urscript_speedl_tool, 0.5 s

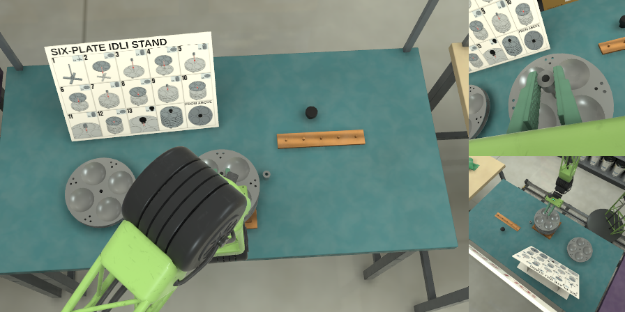R -20 1296 454, -5 55 83, 100 0 6, 19. Base. Camera 1497, 1 93 36, 100 -1 0

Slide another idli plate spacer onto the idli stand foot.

speedl(in_tool([-0.022, 0.000, 0.014, 0.00, 0.00, 0.00]), a=5)
rq_move(230)
set_base([0.000, 0.000, 0.000])
